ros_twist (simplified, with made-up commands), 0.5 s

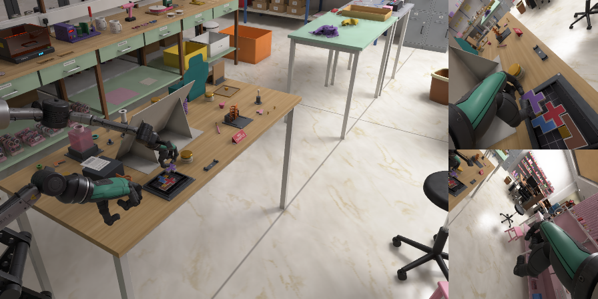R 498 -283 340, 32 -4 -94, 84 47 27, 24, tips 16 20 106, 17 74 108, 6 43 74, -10 40 66, -22 39 60. L 657 324 49, -1 -1 -100, -74 -68 1, 4, tips 19 -32 107, 19 -59 108, 7 -45 63, -10 -43 56, -22 -42 50. Base. Camera 541 -1084 1004, 20 82 -53, 97 -24 0

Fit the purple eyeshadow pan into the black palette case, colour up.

right_twist: {linear: {x: 0.000, y: 0.000, z: 0.000}, angular: {x: 0.00, y: 0.00, z: 0.00}}
right_gripper: {position: 0.024}
right_thumb: {thumb_x: 0.000, thumb_y: 0.000, thumb_z: 0.000}
right_index: {index_x: 0.000, index_y: 0.000, index_z: 0.000}
right_middle: {middle_x: 0.000, middle_y: 0.000, middle_z: 0.000}
right_ring: {ring_x: 0.000, ring_y: 0.000, ring_z: 0.000}
right_little: {little_x: 0.000, little_y: 0.000, little_z: 0.000}
left_twist: {linear: {x: 0.001, y: 0.000, z: -0.021}, angular: {x: 0.00, y: 0.00, z: 0.00}}
left_gripper: {position: 0.000}
left_thumb: {thumb_x: 0.000, thumb_y: 0.000, thumb_z: 0.000}
left_index: {index_x: 0.000, index_y: 0.000, index_z: 0.000}
left_middle: {middle_x: 0.000, middle_y: 0.000, middle_z: 0.000}
left_ring: {ring_x: 0.000, ring_y: 0.000, ring_z: 0.000}
left_little: {little_x: 0.000, little_y: 0.000, little_z: 0.000}
cmd_vel: {linear: {x: 0.000, y: 0.000}, angular: {z: 0.000}}
